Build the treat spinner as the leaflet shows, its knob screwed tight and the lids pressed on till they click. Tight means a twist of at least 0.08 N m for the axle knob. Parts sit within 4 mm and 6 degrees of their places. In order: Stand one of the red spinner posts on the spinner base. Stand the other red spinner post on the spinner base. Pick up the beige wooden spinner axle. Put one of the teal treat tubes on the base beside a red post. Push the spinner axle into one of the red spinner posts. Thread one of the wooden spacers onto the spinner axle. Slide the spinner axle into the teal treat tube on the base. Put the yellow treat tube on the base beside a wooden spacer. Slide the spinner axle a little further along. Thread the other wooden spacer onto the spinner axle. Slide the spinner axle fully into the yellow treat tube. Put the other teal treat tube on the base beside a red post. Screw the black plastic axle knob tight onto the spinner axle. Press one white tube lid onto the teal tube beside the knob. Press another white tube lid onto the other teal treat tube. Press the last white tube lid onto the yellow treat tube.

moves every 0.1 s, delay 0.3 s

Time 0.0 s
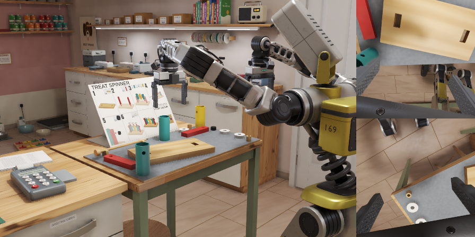C513 R583572650500600500413500450110e643543682 L494573619500600500587500550110e516526551

hold
R500498500 L500498500
R500492500e500492500 L500492500e500492500
R500484500e500484500 L500484500e500484500
R500478500e500479500 L500478500e500479500
R500474500e500476499 L500474500e501477501
R500475500e500477499 L500476500e501477501
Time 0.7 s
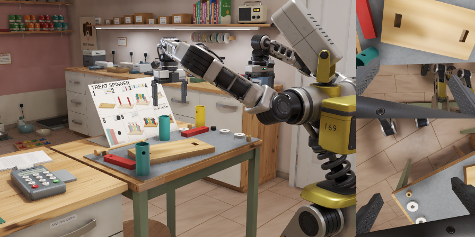C513 R583570650500600500413500450110e643542682 L494570619500600500587500550110e517525551

R500479500e500479500 L500479500e500479500
R500480500e500480500 L500479500e500479500
R500480500e500480500 L500479500e500479500
R500480500e500480500 L500480500e500480500
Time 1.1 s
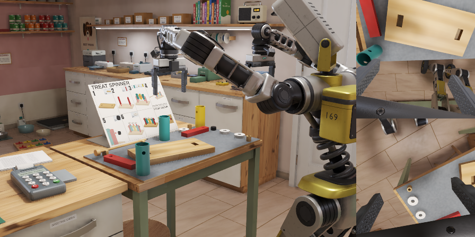C513 R584559650500600500413500450110e643532681 L494560619500600500587500550110e517515551

R500481500e500480500 L500481500e500481500
R500481500e500481500 L500482500e500481500
R500482500e500481500 L500483500e499481500
R500486500e500483502 L500486500e498482499
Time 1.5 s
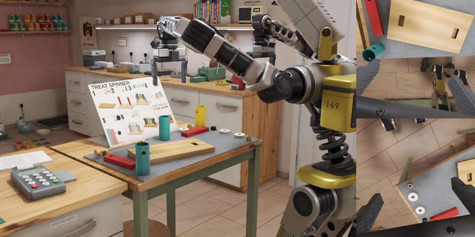C513 R583551650500600500413500450110e643524681 L494551619500600500587500550110e517507551

L500493500
hold
hold
hold
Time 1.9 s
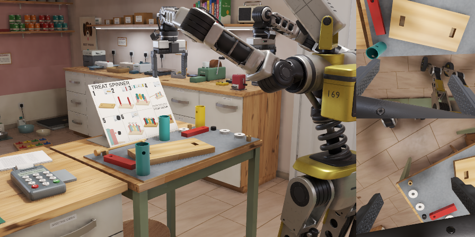C513 R583544650500600500413500450110e643516682 L494544619500600500587500550110e517499551

hold
hold
B500500504
B500500512
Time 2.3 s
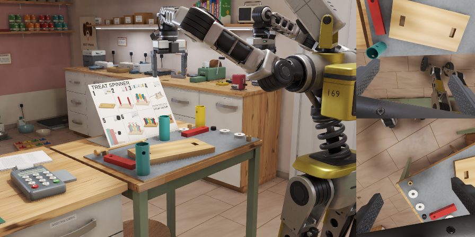C513 R583544650500600500413500450110e643515682 L494545619500600500587500550110e516498551

B500500522
B500500532
L500500499 B500500541
R499500499 L500500499 B500500549
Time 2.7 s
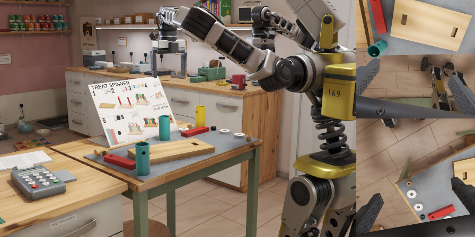C513 R582544649500600500414500448110e641515682 L493545616500600500586500552110e517498549

B500500556
L499500499 B500500563
B500500569
L500500499 B500500574
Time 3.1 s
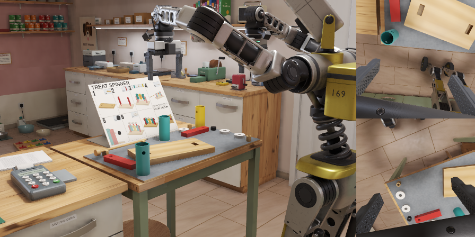C513 R573544641500600500422500438110e629515682 L490545597500600500578500562110e521498536

B500500578
B500500581
B500500582
B500500583
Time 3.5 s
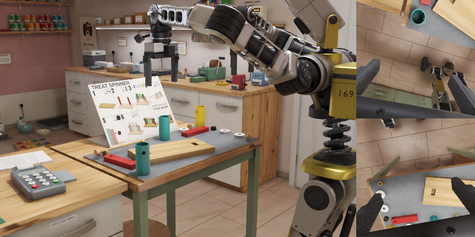C513 R562544627500600500436500423110e609515679 L489545567500600500564500577110e532498514

B500500582
B500500580
B500500576
B500500572
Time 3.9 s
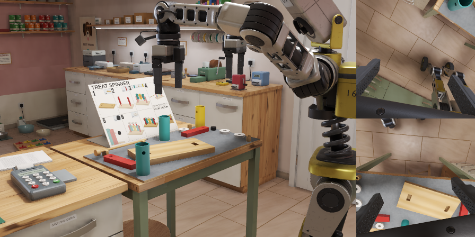C513 R552544609500600500457500410110e585515670 L497545532500600500543500590110e551498491

B500500567
B500500561
B500500554
B500500546
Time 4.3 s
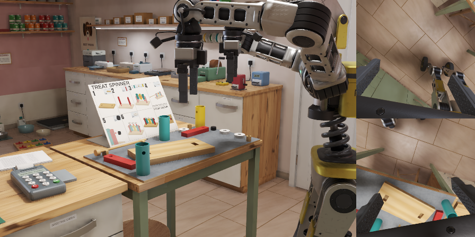C513 R548544590500600500478500402110e566515657 L511545503500600501522499598110e574498475

B500500537
L499500501 B500500528
R500500501 B500500519
B500500510
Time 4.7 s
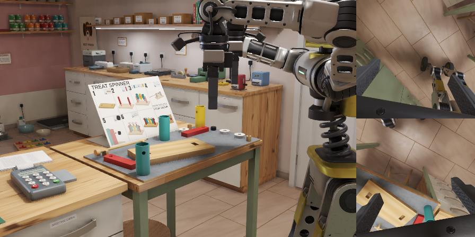C513 R548544577500600500494500400110e554515645 L524545485500600501506499600110e592498467

L500500501
hold
hold
hold
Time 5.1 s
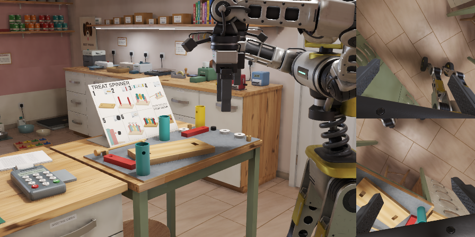C513 R548544573500600500499500400110e550515640 L529545480500600500501500600110e599498465

hold
B505500500
B516500500
B531500500
B545500500
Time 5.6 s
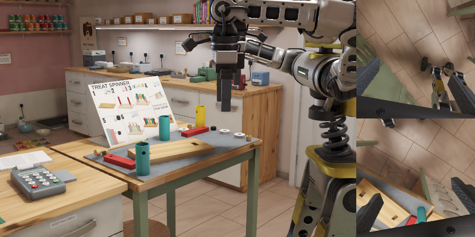C513 R548544573500600500498500400110e550515640 L529545480500600500502500600110e599498465

B555500499
B560500499
B561500500
B558500500
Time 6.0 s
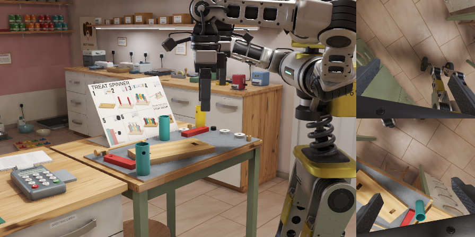C513 R533544573500600500498500400110e539515640 L514545481500600500502500600110e587498465

B551500500
B540500500
B527500500
B512500500
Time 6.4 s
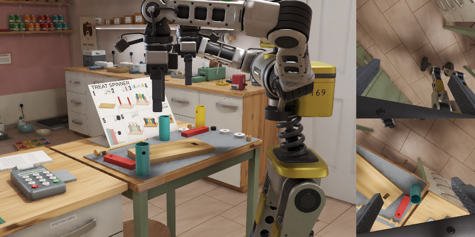C513 R507544574500600500498500400110e513515641 L488545481500600500502500600110e561498466

hold
hold
B501500498
B502500490
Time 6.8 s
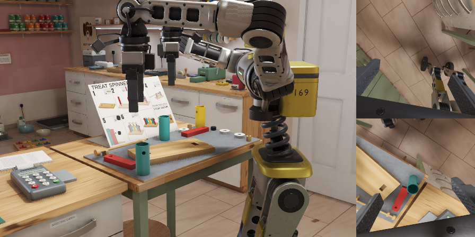C513 R497544574500600500498500400110e500515641 L478545481500600500502500600110e548498466

B502500477
R500500501 L500500501 B500500462
L500499502 B500500450
B500500440
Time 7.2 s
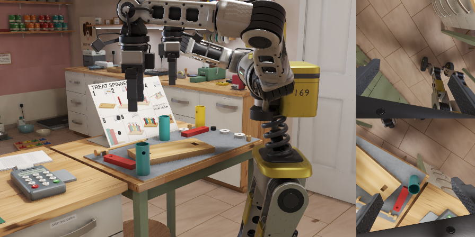C513 R497544575500600500496500400110e501515642 L476545483500600500504500600110e547498466

R499500501 B501500432
B500500427
L500500501 B500500424
B500500425
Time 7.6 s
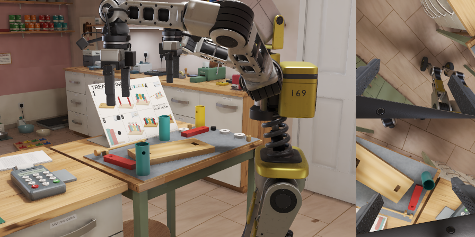C513 R498544589500600500481500402110e510515653 L462545502500600500519500598110e531498472

B500500428
B500500434
B500500442
B500500452
